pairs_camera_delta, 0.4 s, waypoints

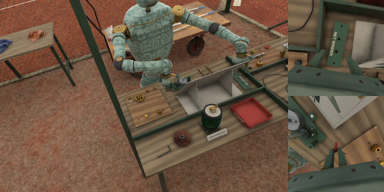R 163 -52 1319, 15 66 73, -9 75 -66, 13. L 700 -172 1344, 20 85 49, -97 25 -4, 71. Base. Camera 1025, -15 -66 -73

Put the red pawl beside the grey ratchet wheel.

R: position x=+32 y=-40 z=+5 rotation rx=-3.3 ry=-14.7 rz=-16.2 grip=-6 | L: position x=+0 y=+0 z=+0 | base forward=+0 left=+0 turn_left=+0.0
